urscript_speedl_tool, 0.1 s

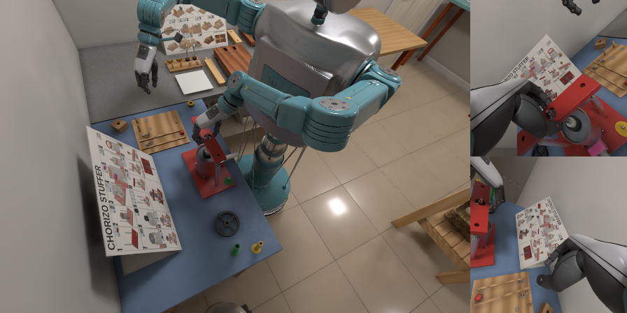R -242 538 630, 0 100 0, -33 0 -94, 12, tips 15 28 124, 16 67 125, 6 44 74. L -35 606 481, 1 100 0, 89 -1 46, 36, tips 15 -22 124, 20 -72 125, 4 -73 125. Base. Camera 840, 8 83 55, 99 -10 0

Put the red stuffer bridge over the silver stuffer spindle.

speedl(in_tool([0.000, 0.000, 0.000, 0.00, 0.00, 0.00]), a=5) # right
rq_move(223) # right
set_thumb([0.000, 0.000, 0.000]) # right
set_index([0.000, 0.000, 0.000]) # right
set_middle([0.000, 0.000, 0.000]) # right
speedl(in_tool([-0.004, -0.005, 0.021, 0.00, 0.00, 0.00]), a=5) # left
rq_move(200) # left
set_thumb([0.000, 0.000, 0.000]) # left
set_index([0.000, 0.000, 0.000]) # left
set_middle([0.000, 0.000, 0.000]) # left
set_base([0.000, 0.000, 0.00])
